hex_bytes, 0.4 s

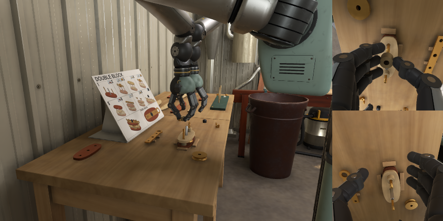R 114 240 1018, 3 100 -2, 95 -3 -32, 61, tips 0 -40 145, 23 39 147, 0 39 147, -23 39 147. L 63 233 851, 4 100 -1, -95 4 32, 17, tips 0 17 145, 23 -13 146, 0 -18 147, -23 -13 145. Base. Camera 361, 0 24 97, 100 0 0

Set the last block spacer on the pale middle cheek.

80B7FC7FE80080080081F8008008008008008008008008008008008007B77AD82780A7F181CFB9800800800800800800800800800800800800800800800
